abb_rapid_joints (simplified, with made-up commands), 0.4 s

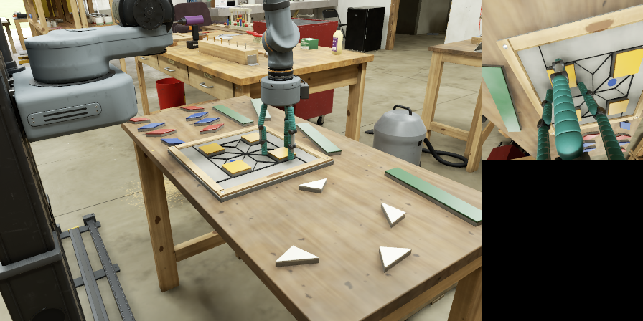R joints -6 10 53 118 -3 10 53, 538 -9 33, 0 0 -100, -86 -51 0, 73. Torso joints 882. Base. Camera -17 -776 451, 44 79 -43, 86 -50 -4
MoveAbsJ [-6.0,10.5,53.2,117.8,-3.3,10.3,53.0], v10, fine, tool0;
g_MoveTo 73.4;
Set_torso [881.6];
Set_base [0.0,0.0,0.0];

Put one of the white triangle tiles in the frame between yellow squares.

MoveAbsJ [-5.8,10.4,51.8,118.2,-3.5,11.4,52.5], v20, fine, tool0;
g_MoveTo 73.5;
